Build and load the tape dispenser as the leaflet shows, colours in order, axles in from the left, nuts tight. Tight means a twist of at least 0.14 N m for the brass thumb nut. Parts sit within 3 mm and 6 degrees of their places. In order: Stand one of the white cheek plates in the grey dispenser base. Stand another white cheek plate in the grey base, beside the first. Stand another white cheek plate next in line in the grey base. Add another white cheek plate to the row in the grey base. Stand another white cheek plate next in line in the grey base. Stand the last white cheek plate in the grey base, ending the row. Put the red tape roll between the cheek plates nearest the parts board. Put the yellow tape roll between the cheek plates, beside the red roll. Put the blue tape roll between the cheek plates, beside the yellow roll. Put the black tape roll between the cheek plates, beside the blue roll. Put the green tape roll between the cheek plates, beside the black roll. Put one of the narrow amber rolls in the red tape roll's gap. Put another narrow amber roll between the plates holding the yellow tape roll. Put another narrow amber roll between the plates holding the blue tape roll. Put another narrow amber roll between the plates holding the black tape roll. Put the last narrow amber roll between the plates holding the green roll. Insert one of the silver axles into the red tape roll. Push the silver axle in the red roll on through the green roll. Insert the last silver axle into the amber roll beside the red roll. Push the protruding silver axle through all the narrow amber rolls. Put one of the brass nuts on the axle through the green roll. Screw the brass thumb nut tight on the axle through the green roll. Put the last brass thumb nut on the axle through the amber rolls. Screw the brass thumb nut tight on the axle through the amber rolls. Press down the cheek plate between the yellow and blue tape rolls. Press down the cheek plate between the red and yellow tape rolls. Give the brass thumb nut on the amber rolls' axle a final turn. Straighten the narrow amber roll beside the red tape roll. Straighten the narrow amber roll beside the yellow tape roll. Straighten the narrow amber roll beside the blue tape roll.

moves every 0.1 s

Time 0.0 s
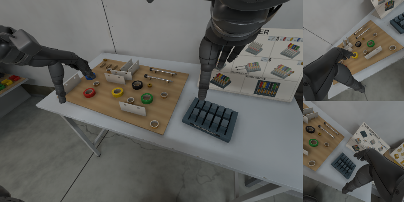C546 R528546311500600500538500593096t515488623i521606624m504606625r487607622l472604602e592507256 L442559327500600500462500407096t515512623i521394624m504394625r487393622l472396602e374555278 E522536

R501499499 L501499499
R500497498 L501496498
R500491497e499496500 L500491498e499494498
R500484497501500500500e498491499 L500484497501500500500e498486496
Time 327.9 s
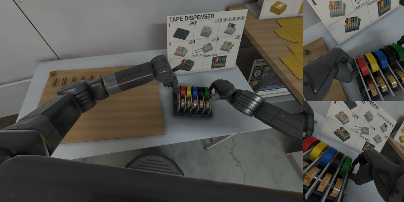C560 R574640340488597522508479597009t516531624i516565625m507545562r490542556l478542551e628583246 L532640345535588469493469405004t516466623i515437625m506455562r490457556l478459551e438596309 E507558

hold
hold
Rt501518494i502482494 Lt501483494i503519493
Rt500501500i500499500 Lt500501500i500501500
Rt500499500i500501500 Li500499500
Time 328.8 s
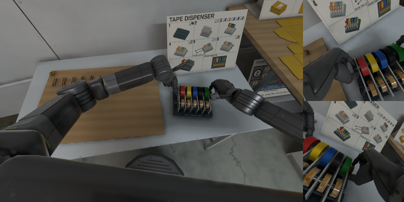C560 R574640340488597521508479598013t516528624i516568625m507545562r490542556l478542551e628583247 L532639345535588469493469405010t515470624i515434626m506455562r489457556l478459551e438596309 E507558

Lt500510501i500494500m500502507l500501503
Rt500496500m500499505r500500503l501498504 Lt500508501i500497500m500502508r500502507l501503504
Ri499500500m500499506r500499504l500499503 Lt500502500m500500506r500500504l501502505
Rm500501507r500498507l501498506 Lm500499505r500499503l500500503
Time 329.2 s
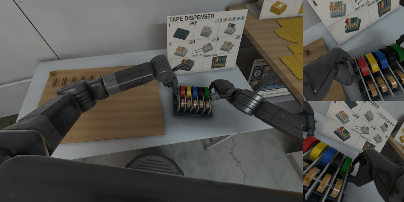C560 R574640340488597521508479598019t515524624i516571625m507544566r490542559l478540553e628583246 L532639345535588469493469405020t515479624i515429625m506457571r490459562l478461556e438596309 E507558

Rm500500506 Lm500500502r500500502l500499503
Rm500500505r500500504l500500503 Lm500500502r500500502l501500502
Rm499500502r500500502l500500502 Ll501500501
Rm499500502r500500502 Lr500501501l501500501
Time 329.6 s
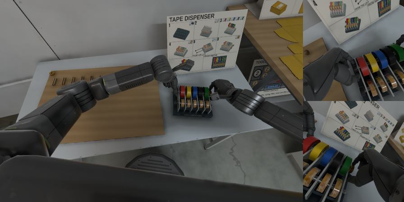C560 R574640340488597521508479598019t515523624i515571625m506544573r490540565l478539558e628583246 L532639345535588469493469405020t515478624i515429625m506457574r490459565l479460559e438596309 E507558

Ll500500501
Rr500500501l501500501 Lm500500501r500501501
Rm500500501
hold
R500496498t500493500i500507500 L498496500t500505500i500495500
R500492498t500492500i500508500 L496491502
R501486497 L492484505
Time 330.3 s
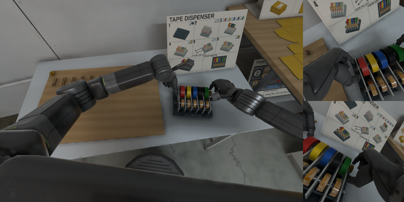C560 R574638340488597521508479598027t515518624i515576625m506544574r490540566l479539559e628582246 L531638345535588469493469405025t515481624i515425626m506457574r490460566l478461560e438595309 E507558

R501479495 L488478507
R502471493 L476478509501498501500
R503466493 L460483511501495503500e471489502
R502466493 L445490513501492504500e461490497
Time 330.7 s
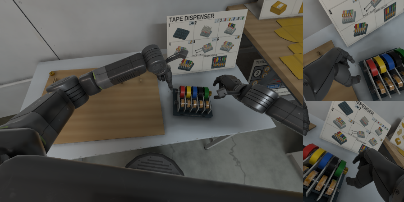C560 R576628338488597522508479597031t515515624i515578625m506544574r490540566l479539559e631577244 L521630349534589471497470405027t515482624i515424626m506457574r490460566l478461560e430591311 E507558

R501471495 L436496513501490505500e457492492
R500480497 L431499512501489505500e455492487
R499491498 L431500512501489505500e457491485
L431500513501489506500e459489484
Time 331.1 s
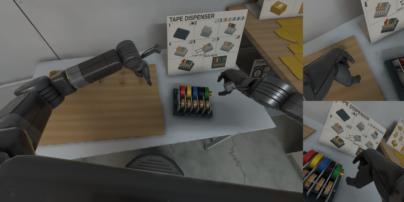C560 R576620337488597522508479597031t515515624i515579625m506544574r490540566l479539559e633573243 L494629356532592478513472405027t515482624i515424626m506457574r490460566l478461560e412588306 E507558

L432500513500489506500e462488483
L431499513501489506500e464487482
L431500513501489506500e466487481
L431500513501489506500e470487481
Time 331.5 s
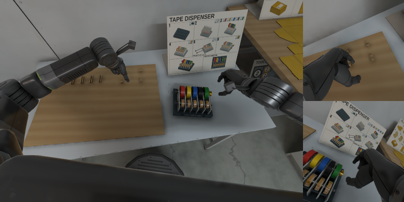C560 R576620336488597521508479598031t515515624i515579625m506544574r490540566l479539559e633573243 L466630362527595484531475408027t515482624i515424626m506457574r490460566l478461560e397583299 E507558

L431499513501488506500e473486482
L432499513501488506500
L433500513501489506500
L431500513502489506500
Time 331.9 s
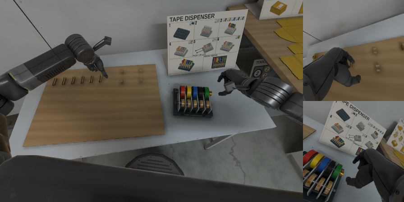C560 R576620336488597521508479598031t515515624i515578625m506544574r490540566l479539559e633573243 L437630368522597489547480414027t515482624i515424626m506457574r490460566l478461560e386577291 E507558

L432500513502489506500
L432499513501489506500
L431499514501488506500e490489492
L431500513502488506500
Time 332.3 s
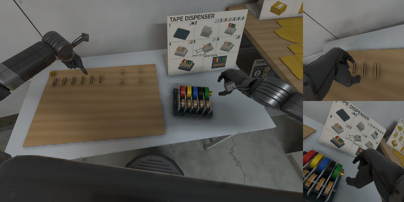C560 R576619336488597521508479598031t515515624i515578625m506544574r490540566l479539559e633573243 L408630374515599493562485423027t515482624i515424626m506457574r490460566l478461560e381573286 E507558

L432499514502488506500
L432500513501489506500
L432499514501489506500
L434500513502489506500
